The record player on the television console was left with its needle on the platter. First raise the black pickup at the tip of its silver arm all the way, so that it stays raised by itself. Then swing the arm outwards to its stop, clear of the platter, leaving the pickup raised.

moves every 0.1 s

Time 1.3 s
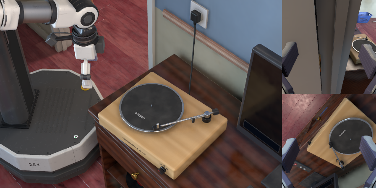C548 R453731485500600500507500600096e386647455 L493697655555507417416503445096e461620730

R498498500500500500488 L499499501
R499500500500500499500
R501501500499500498476
R509509499499501495500
R521519498498502491486
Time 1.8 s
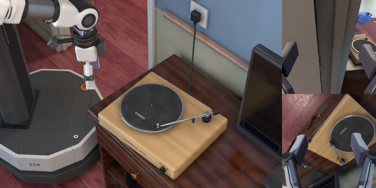C548 R454733484503600499507501600071e391639456 L493697655555507417416503445096e461620730

R534528498497503487500
R543532500497503484486
R542532502498502485500
R535528503499502487486
R529524501499502489500 L497499500
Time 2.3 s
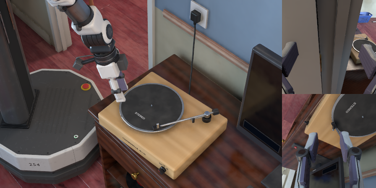C548 R475750483526596492513504599035e429625470 L494697655555508417416502445096e461620730

R527522500499501490486
R528524500499501490500
R531528499499502490500
R533533499499502490500
R533536499498502490500
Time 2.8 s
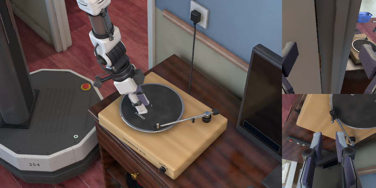C548 R490765482540591489517505598022e451636484 L494697655555508417416502445096e461620730

R527533500498501491500
R518524501499501493500
R509513500500500495500
R503505500500500497500
hold
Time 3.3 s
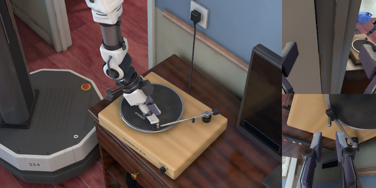C548 R497774482547587487518505598022e459649493 L493697655555507417416503445096e461620730

hold
hold
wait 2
R498498499
hold
R499498500
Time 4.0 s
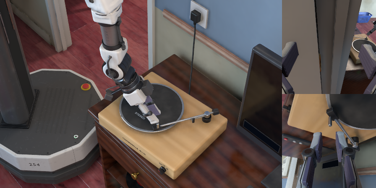C548 R497774481547587487518505598022e459649492 L493697655555507417416503445096e461620730

hold
hold
R499500500
R500504500
R501509500
R502512500
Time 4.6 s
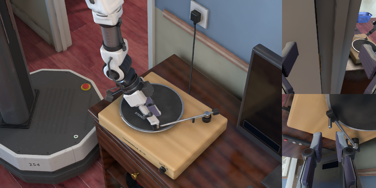C548 R497776481547587487518505598022e459651493 L493697655555507417416503445096e461620730

R503514500
R502514500
R501512500
R501508500
R500505500
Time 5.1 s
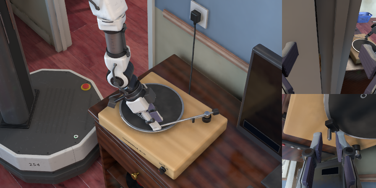C548 R499783481547587487518505598022e461658497 L493697655555507417416502445096e461620730

hold
hold
hold
R499499500500500500478
hold
hold
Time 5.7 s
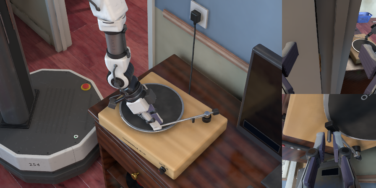C548 R499783481547587487518505598013e461658497 L493697655555507417416502445096e461620730

hold
hold
hold
R499497500
R500494500
R500490500
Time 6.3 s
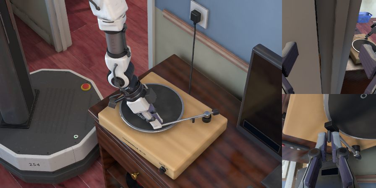C548 R499782481547587487518505598007e461658497 L494697655555507417416502445096e461620730

R501487501
R501487501
R501489501
R501492501
R500495500
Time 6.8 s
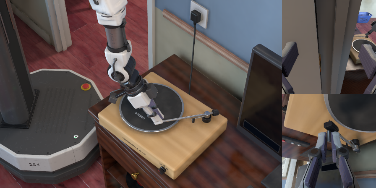C548 R500777482547587487518506598007e461653495 L493697655555507417416502445096e461620730

R500496500
R500497500
R500497500500501499510
R500498500500501499509
R499499501
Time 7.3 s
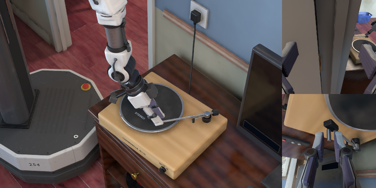C548 R500777481547587487518505598016e461652495 L493697655555507417416503445096e461620730

hold
hold
hold
hold
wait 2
R501499495500499500500
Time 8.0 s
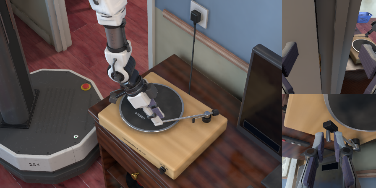C548 R500777481547587487518505598016e461653495 L493697655555507417416502445096e461620730

R503499489499498500500
R506500482498497500500
R509500478498497499500
R512499476497496499500
R513498478497495499500
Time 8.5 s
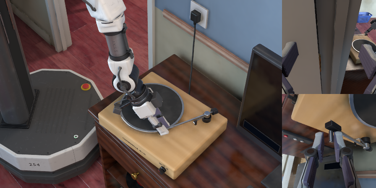C548 R505778471549586487512509599016e458655493 L493697655555507417416503445096e461620730

R514498480497495500500
R514498483498496500500
R513498486498497499500
R511498489498498499500
R508499493498498499500
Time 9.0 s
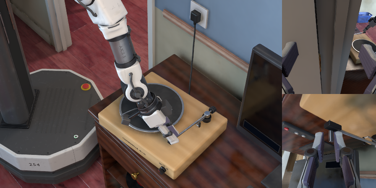C548 R511777463550586487506512599016e458659492 L493697655555507417416503445096e461620730

R505499496
hold
hold
R500498499
hold
hold
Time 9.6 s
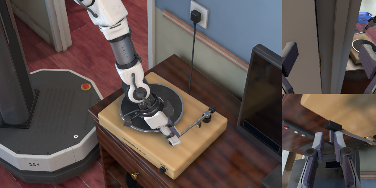C548 R512778463550586487505512599017e458660492 L493697655555507417416502445096e461620730

R500494500500500500508
R500489501500500500517
R498481503
R495474504500500499533
R492467505
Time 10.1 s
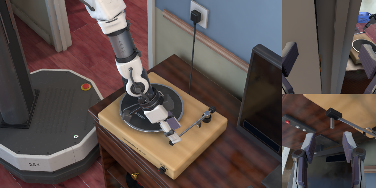C548 R512769463550585487505512599056e457653490 L494697655555507417416502445096e461620730

R489466505500500500540
R488471505500500501529
R489478504
R493488503500500500500
R496495502
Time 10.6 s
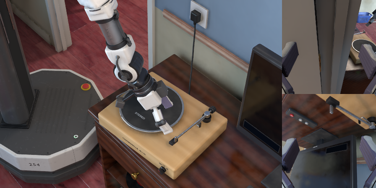C548 R508759465550586487505512599096e451640484 L493697655555507417416503445096e461620730

hold
hold
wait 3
R498498501
hold
hold
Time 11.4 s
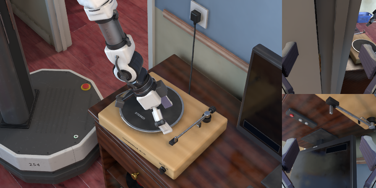C548 R507759465550586487505512599096e451640484 L493697655555507417416503445096e461620730

hold
hold
hold
hold
hold
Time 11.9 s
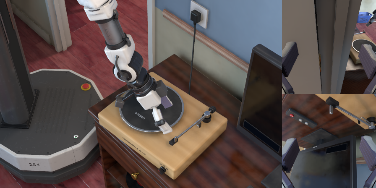C548 R507759465550586487505512599096e451640484 L493697655555507417416503445096e461620730

hold
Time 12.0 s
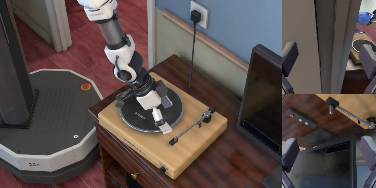C548 R507759465550586487505512599096e451640484 L493697655555507417416503445096e461620730

hold
hold
hold
hold
hold
hold
hold
R499498501
done
